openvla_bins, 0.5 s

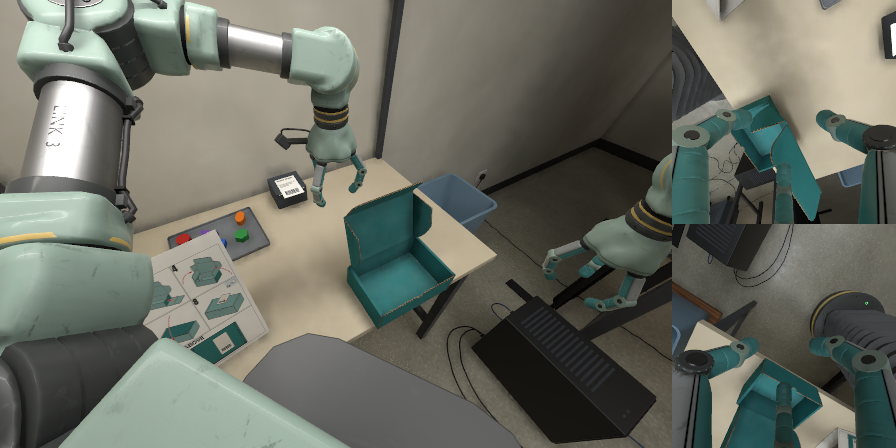R 442 106 470, 0 69 73, -82 41 -39, 60, tips 0 -38 147, 33 19 147, -33 19 147. L -10 -78 558, -1 67 74, -56 -62 55, 74, tips 0 46 146, 39 -22 147, -39 -22 146. Base. Camera 678, 0 -68 -73

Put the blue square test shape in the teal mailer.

128 128 128 128 128 128 108 128 128 128 128 128 128 128 128 128 41 127 157 140 84 81 135 128 128 128 128 128 128 128 128 128 128 128 128
